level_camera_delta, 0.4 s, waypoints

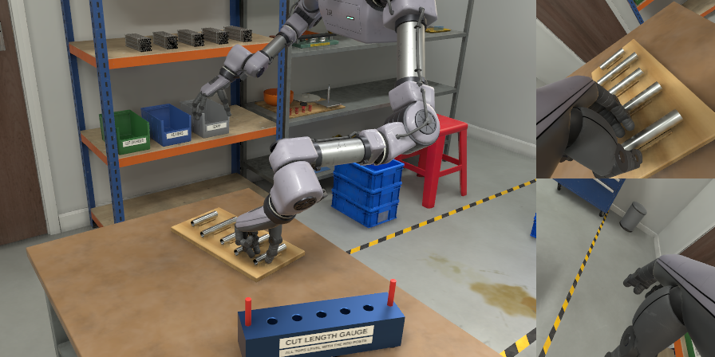R -185 568 1821, 0 100 0, -94 0 -35, 96, tips 15 -12 123, 26 105 124, 5 106 125, -16 106 122, -40 102 103. L -3 600 956, 0 100 1, 72 1 -69, 24, tips 15 -27 124, 22 -67 125, 5 -66 125, -11 -40 67, -27 -38 60. Base. Camera 631, 1 41 91, 100 -2 0

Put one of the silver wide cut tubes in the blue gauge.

R499500500 L500506500500500500499t500500500i500500500m500501500r500500499l500500499 B500500500
